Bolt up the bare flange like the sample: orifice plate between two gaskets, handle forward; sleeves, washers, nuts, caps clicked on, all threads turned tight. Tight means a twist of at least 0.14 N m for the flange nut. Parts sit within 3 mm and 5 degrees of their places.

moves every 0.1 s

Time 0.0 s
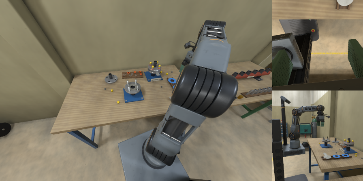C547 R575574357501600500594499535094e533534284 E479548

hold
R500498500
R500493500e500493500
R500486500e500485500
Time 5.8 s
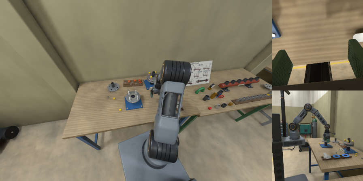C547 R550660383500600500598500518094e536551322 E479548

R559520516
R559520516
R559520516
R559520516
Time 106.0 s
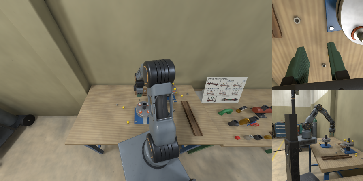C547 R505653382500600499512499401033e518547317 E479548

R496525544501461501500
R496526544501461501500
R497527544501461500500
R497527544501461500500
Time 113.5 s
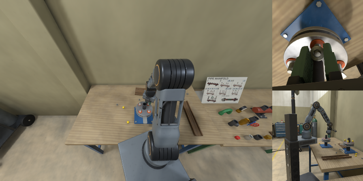C547 R525656360500600500587500450021e526541306 E479548

hold
R499500499
R499500498
hold
hold
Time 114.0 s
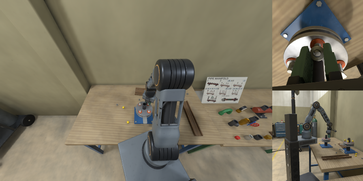C547 R525656359500600500587500450021e526541306 E479548

R499500498499500501506
hold
R499500498500500500500
hold
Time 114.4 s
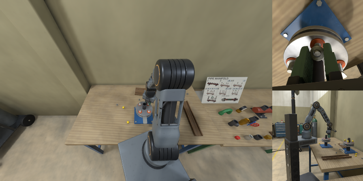C547 R524656359500600500587500450021e526541306 E479548

hold
hold
hold
hold
R499499498
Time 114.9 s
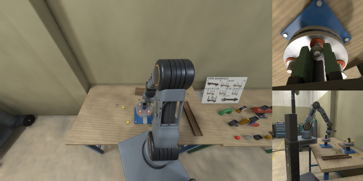C547 R524656359500600501587500450021e526541306 E479548

R498500497
hold
R499501497499500500506
hold
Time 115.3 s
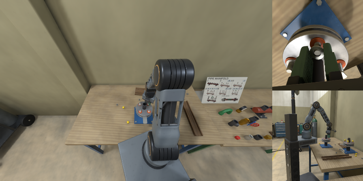C547 R524656358500600500587500450017e526541306 E479548

R500501498
R500501501500500500497
R500501501
hold
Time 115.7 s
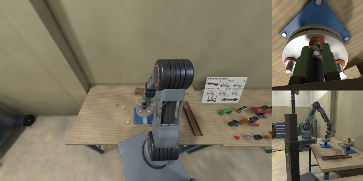C547 R524657358500600500587499450016e526541306 E479548

hold
R499500500500500500497
hold
R499500501500500500497
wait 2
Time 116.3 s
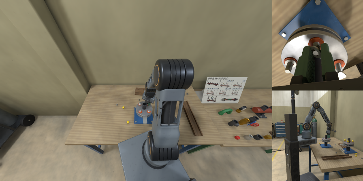C547 R524657358501600500587499450014e526541306 E479548

R499500501500500500497
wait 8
R499500501500500500497
hold
hold
hold
hold
hold
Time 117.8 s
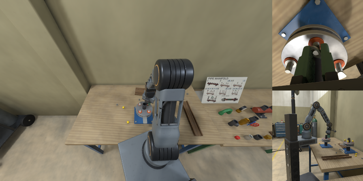C547 R524657358501600499587499450014e526541306 E479548

hold
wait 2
R499500501501499501497
hold
R499500501500500500500
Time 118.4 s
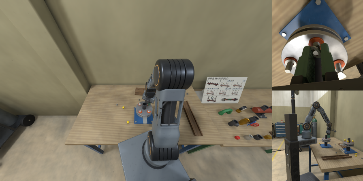C547 R524657358500600500587500451014e526541306 E479548

hold
R499500501500500500497
R500500500500500500497
hold
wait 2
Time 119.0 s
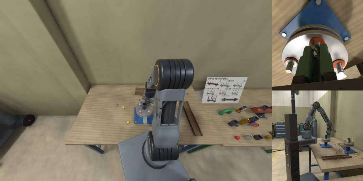C547 R524657358501600500587499450012e526541306 E479548

hold
hold
hold
R500500500500500500512
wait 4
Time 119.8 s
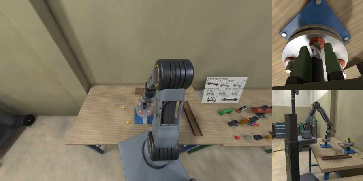C547 R524657358501600500587499450024e526541306 E479548

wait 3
R500499500
R501496501
R501492502
R502490503
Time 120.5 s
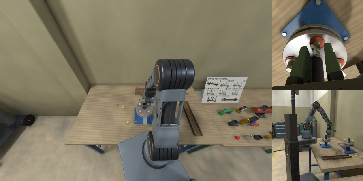C547 R524655359501600500587499450024e526540305 E479548

R502491503
hold
R500499500
hold
hold
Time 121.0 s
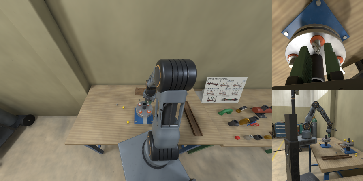C547 R525653360501600500587499450024e526540304 E479548

R501500501500513501506
R502499503501526501500
R503498504500537500500
R502498504500544500500
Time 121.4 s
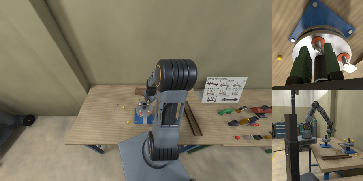C547 R526652361500600500566500425024e526540304 E479548

R501499503500548500500
R500500501500549500500
R499501499500548500500
R497501498500547500500
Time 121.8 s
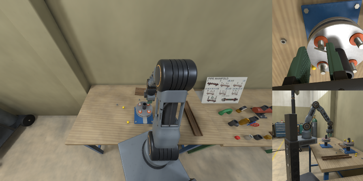C547 R526652361500600500502500400030e526540304 E479548

R496501498499541500500
R497501498499532500500
R498501498500519500500
hold
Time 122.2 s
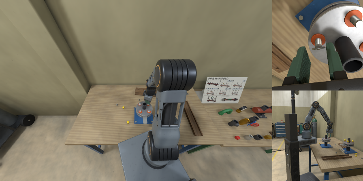C547 R524653360500600500456500410030e526540304 E479548

hold
hold
R500506500
R500511500
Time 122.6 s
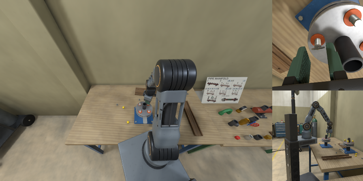C547 R524653360500600500455500411030e526540305 E479548

R500513500
R500510500
hold
hold
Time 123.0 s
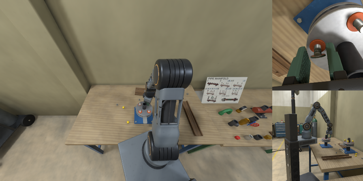C547 R524658360500600500456500410030e526541308 E479548

R501500500
hold
R500500500500500500494
hold
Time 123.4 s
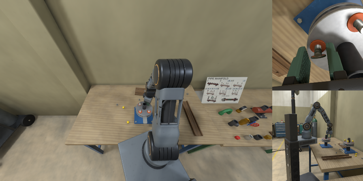C547 R524658360499600500456500410030e526541308 E479548

hold
hold
R500500500500500500494
hold
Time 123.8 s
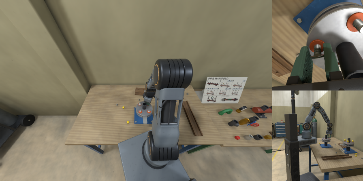C547 R524658360500600500456500410022e526541308 E479548

hold
hold
R500500500500500500494
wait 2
R500497500
R499493500
R501490499
R503490498
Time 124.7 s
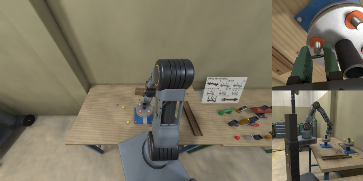C547 R524655360500600500456500410022e526540306 E479548

R505494498
R505499498
R503502499
R501503499
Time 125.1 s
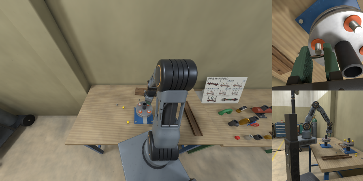C547 R526654359499600500456500410022e527540304 E479548

R501503499
R502503499
R502503499
R503504499
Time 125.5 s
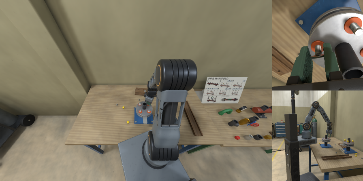C547 R526655359499600501456500410022e527540305 E479548

R503505499
R502506499
R501506499
R501505500
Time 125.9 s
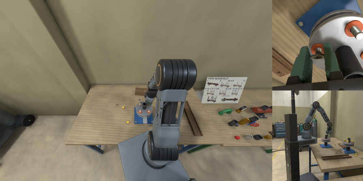C547 R527656358499600500456500410022e527540305 E479548

R500504500
R500502500
R499498500
R498494501
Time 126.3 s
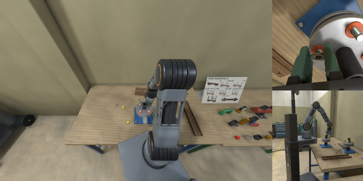C547 R527656358499600500456500410022e527540305 E479548

R495491502
R493491504
R495494503
R498498501
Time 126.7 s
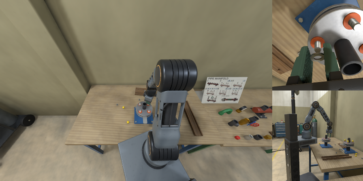C547 R525653359500600500456500410022e526540304 E479548

hold
hold
R503504499
R506507498
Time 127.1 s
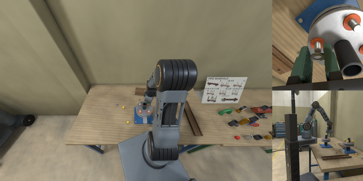C547 R526654359500600500456500410022e526540304 E479548

R507508498
R505506498
R503506499
R501505499
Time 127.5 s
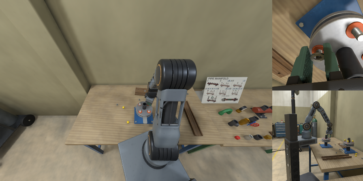C547 R528656358499600500456500410022e527541306 E479548

R500505500
R500505500
hold
R500501500
